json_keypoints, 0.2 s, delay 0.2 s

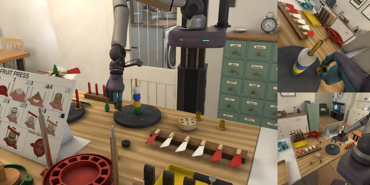R 486 -245 73, 2 1 -100, 97 23 2, 13, tips 15 34 123, 23 62 125, 7 62 125, -10 43 56, -22 42 51. Base. Camera 1442 182 537, -88 -31 -36, -32 95 -3
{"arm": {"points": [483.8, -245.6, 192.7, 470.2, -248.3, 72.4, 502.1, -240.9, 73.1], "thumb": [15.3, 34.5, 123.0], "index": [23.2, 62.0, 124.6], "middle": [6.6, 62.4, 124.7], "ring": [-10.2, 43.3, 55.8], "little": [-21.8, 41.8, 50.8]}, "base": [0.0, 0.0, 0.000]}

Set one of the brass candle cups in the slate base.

{"arm": {"points": [484.2, -244.8, 188.2, 476.2, -246.2, 68.0, 495.6, -241.6, 68.3], "thumb": [15.9, 45.7, 119.5], "index": [22.1, 55.8, 122.5], "middle": [6.3, 55.7, 122.2], "ring": [-10.4, 43.6, 55.6], "little": [-21.4, 41.8, 50.8]}, "base": [0.0, -0.1, 0.000]}
